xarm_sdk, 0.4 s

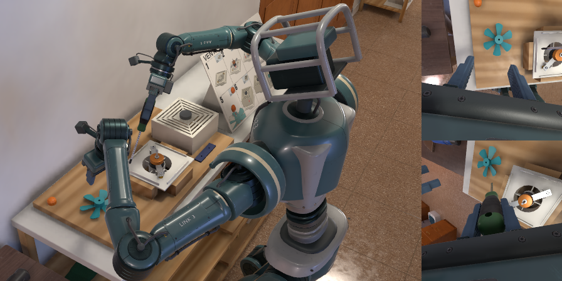R 458 97 268, -4 55 -84, 54 -70 -48, 31. L 408 333 236, 37 -11 -92, -17 -98 6, 59. Base. Camera -382 1054 1220, 42 -65 -63, -81 -58 6
right.set_servo_cartesian([457.8, 96.8, 267.9, -150.2, -15.4, 28.9])
right.set_gripper_position(242)
left.set_servo_cartesian([408.4, 333.3, 235.5, 176.6, -22.7, -8.2])
left.set_gripper_position(460)
base.move(0.0, 0.0, 0.0)

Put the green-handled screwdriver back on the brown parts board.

right.set_servo_cartesian([478.5, 91.8, 271.7, -160.5, -42.1, 66.9])
right.set_gripper_position(192)
left.set_servo_cartesian([437.6, 262.7, 253.5, 172.6, -33.1, -39.1])
left.set_gripper_position(432)
base.move(-0.2, 0.1, 0.0)
